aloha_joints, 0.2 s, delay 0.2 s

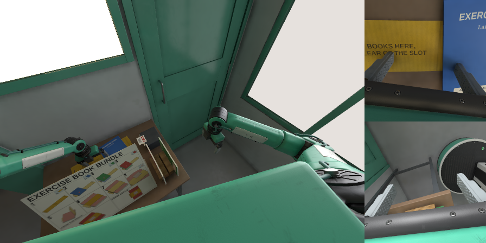R joints 29 51 -48 124 -124 100 -43, 429 -255 180, 0 0 -100, -98 -17 0, 110. L joints 72 52 -117 78 89 -46 45, 567 417 17, 1 -5 -100, 27 -96 5, 110. Torso joints 822. Base. Head -15 50. Camera 128 -20 788, 61 -16 -77, -25 -97 0
[1.264, 0.901, -2.041, 1.370, 1.545, -0.802, 0.787, 1.00, 0.514, 0.887, -0.837, 2.168, -2.165, 1.741, -0.756, 1.00, 0.822, 0.000, 0.000, 0.000, -0.253, 0.881]

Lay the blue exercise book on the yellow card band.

[1.248, 0.902, -2.039, 1.353, 1.552, -0.793, 0.769, 0.81, 0.517, 0.884, -0.838, 2.165, -2.164, 1.744, -0.756, 1.00, 0.821, 0.000, 0.000, 0.000, -0.253, 0.881]
